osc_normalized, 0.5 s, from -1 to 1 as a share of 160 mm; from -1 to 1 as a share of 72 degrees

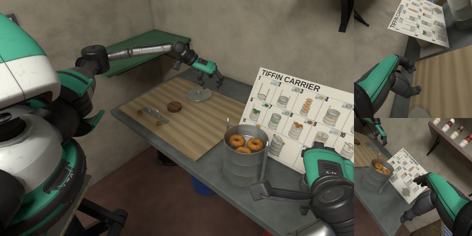R 651 38 278, 8 38 -92, 20 90 39, 96, tips 15 -12 123, 21 106 124, 4 106 125, -13 107 122, -28 104 102. L 426 630 156, 16 12 -98, -97 18 -14, 44, tips 15 -17 124, 24 -76 125, 6 -77 125, -10 -40 66, -22 -39 60. Base. Camera 483 -313 706, -19 78 -60, 98 16 -10

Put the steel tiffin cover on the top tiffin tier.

[0.000, 0.000, 0.000, 0.000, 0.000, 0.000, -1.00, 0.000, 0.000, 0.000, 0.000, 0.000, 0.000, 0.000, 0.000, 0.000, 0.000, 0.000, 0.000, 0.000, 0.000, 0.000, -0.293, 0.603, -0.275, -0.076, 0.016, 0.249, 0.08, 0.000, 0.000, 0.000, 0.000, 0.000, 0.000, 0.000, 0.000, 0.000, 0.000, 0.000, 0.000, 0.000, 0.000, 0.000, 0.000, 0.000, 0.000]
